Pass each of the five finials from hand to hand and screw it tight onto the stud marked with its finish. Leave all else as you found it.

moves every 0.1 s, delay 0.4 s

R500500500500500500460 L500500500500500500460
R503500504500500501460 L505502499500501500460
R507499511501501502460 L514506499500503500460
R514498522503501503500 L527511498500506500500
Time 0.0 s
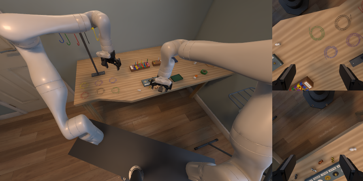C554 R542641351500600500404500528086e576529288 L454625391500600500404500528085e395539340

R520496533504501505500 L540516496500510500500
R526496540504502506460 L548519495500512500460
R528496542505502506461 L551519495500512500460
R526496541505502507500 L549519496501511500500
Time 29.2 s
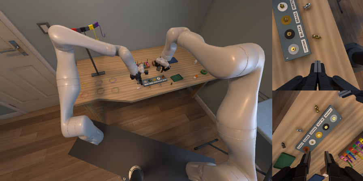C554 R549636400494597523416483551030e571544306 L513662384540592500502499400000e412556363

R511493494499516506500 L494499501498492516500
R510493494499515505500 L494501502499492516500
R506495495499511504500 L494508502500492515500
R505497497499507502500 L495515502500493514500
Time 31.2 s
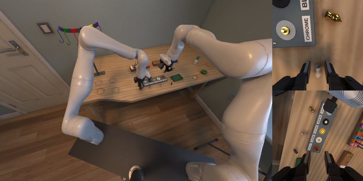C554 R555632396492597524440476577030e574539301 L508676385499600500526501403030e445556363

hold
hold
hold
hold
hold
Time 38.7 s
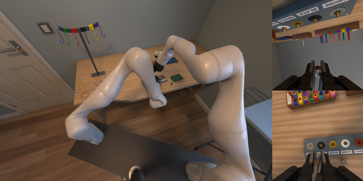C554 R536643403477592530596517521013e557546304 L535650400501522598401487504017e502561331

R502499500501500499500 L499500495
R508497500502500499500 L498501487
R517504505504500498500 L491498491498500496500
R529520514507500496500 L477492507495498490500
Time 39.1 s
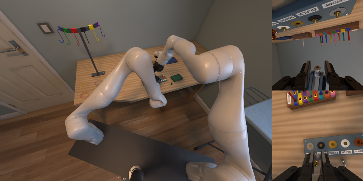C554 R536643403477592530596517521013e557546304 L535650400501522598401487504030e502561331

R534533518508500494500 L465488524493497486500
R536534519510500494500 L463487529492498485500e450470521
R528530516509500495500 L462486532492497485500e446471519
R517529509506501496500 L462486533492496485500e444471514
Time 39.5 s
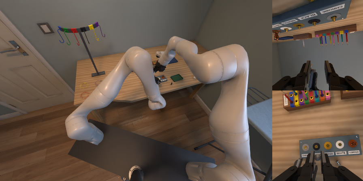C554 R542644405479591535597513522013e558545303 L532649397502524597400492504030e501560330

R506523503504501498500 L462486533492496485500
R502515501502500499500 L461486533492496485500
R502507501501500499500 L462486532491496485500
L463486532491495485500
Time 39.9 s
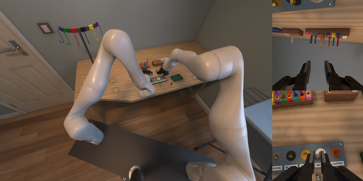C554 R556659413487588546597503523013e562548308 L516644410503534594401515498030e481547338

L463485532492495485500
R499500500 L465486530492495486500
L471488525493496489500
L481492517495498493500
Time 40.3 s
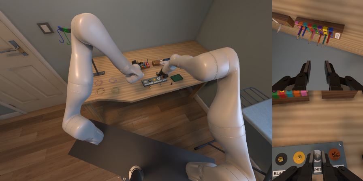C554 R557664413489587548597500523013e562551310 L499638424506545589408536488030e457536340

L489496509497499496500
hold
L499499501
hold
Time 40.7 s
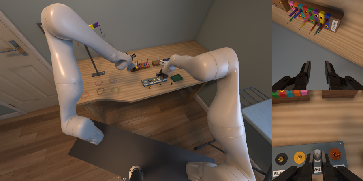C554 R557665413489587548597500523013e562551310 L485632436508552585417551477030e440530337

hold
R500502500501500500500 L500501500499498498500
R500504500502500500500 L500501499497497495500
R500505499 L501501499494496491500
R500504500501500500500 L500500500492494488500
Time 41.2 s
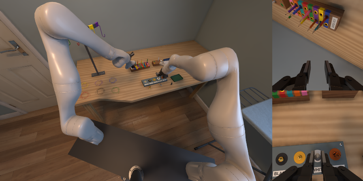C554 R557665413489587548597500523013e562551310 L483632438509554584419553475030e437530336

R500503500 L500500500491492487500
R500503500500501500500 L499500500491492487500
R500502500500507500500e480504497 L500500500492493488500e488500501
R500502500500513500500e464509493 L500500500492492489500e481503506
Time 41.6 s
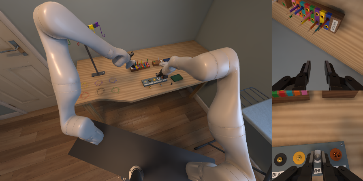C554 R557666413489586550597500523013e562551310 L483632437510557582424557469030e436529335

R500502500500516500500e460512492 L500502499492492489500e480505508
R500502500500517499500e461514493 L501501499492493490500e482505507
R500502500500517499500e463517493 L499502500493494492500e488503505
R500502500500517500500e465519494 L501500500495496494500e495501501
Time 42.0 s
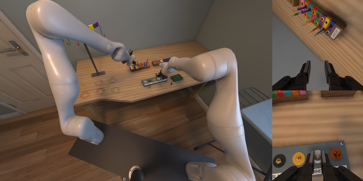C554 R557667413491586551598500518013e559551309 L483632438513565575441566453030e433528334

R500501500500517500500e467521495 L501501499497498496500e499500500
R500501500500517500500e469523495 Le500500499
R500501500500517500500
R500501500500517500500 L500500500
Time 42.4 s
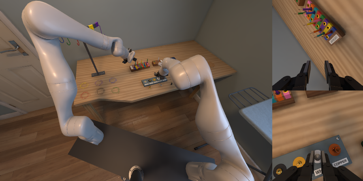C554 R556667413506586551599500490013e538559305 L483632437515571568459567439030e426530337

R500501500500517500500
R500501500500517499500
R500501500501518499500
R500501500501518500500
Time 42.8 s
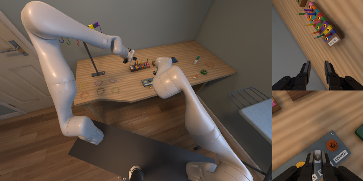C554 R556667413517586548594500467013e529567304 L483632437516572567461567437030e426530337

R500501500500518500500
R500500500500518500500
R500498500500518500500
R500497500500515500500
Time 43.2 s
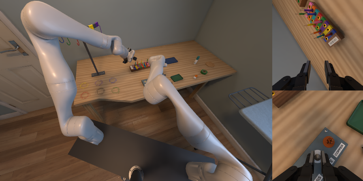C554 R556667413531586541580499440013e521581305 L483632437516572567461567437030e426530337

R500497499501507500500
hold
hold
R500497500500500500510
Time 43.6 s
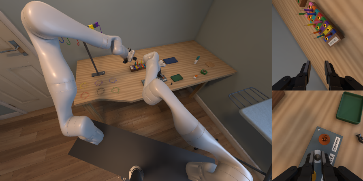C554 R556667413540586531563499422013e522589310 L483632437516572567461567437030e426530337

R500497500500500500505
hold
hold
hold
hold
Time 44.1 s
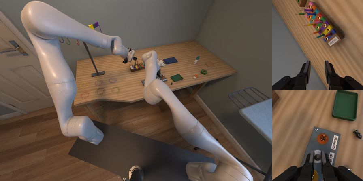C554 R556667413542586529558499418013e523591312 L483632437516572567461567437030e425530337

R501504498
R502507496
R505508497500500501500
R511506502
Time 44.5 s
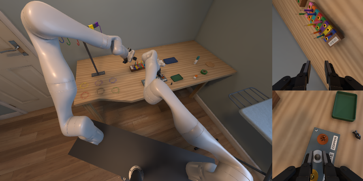C554 R556666413542586529558500418018e523590311 L483632437516572567461567437030e426530337

R513505507500501500500
R506504510
R495503507
R486500500
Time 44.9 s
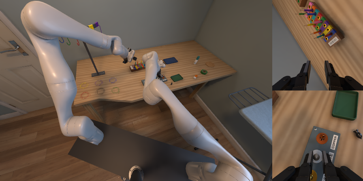C554 R557668413541586530558501419019e523590311 L483632437516572567461567437030e426530337

R483499493e489503492
R479499490
R484499490
R494499489
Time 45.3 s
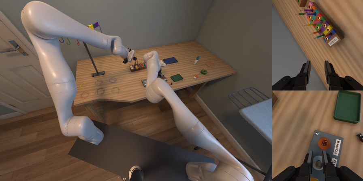C554 R559669416542586529557500418019e525592314 L483632437516572567461567437030e425530337

R504499492
R514500501
R517501508
R522501510
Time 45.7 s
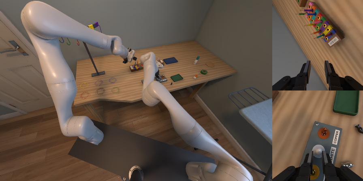C554 R553669411541586530558500418018e519591309 L483632437516572567461567437030e426530337

R516501509
R506501510
R496501508
R487501500
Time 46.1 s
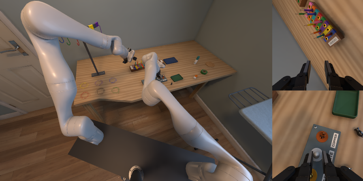C554 R557668413541586530558501419019e521590310 L483632437516572567461567437030e426530337

R483501493
R478501490
R484500490
R494499489
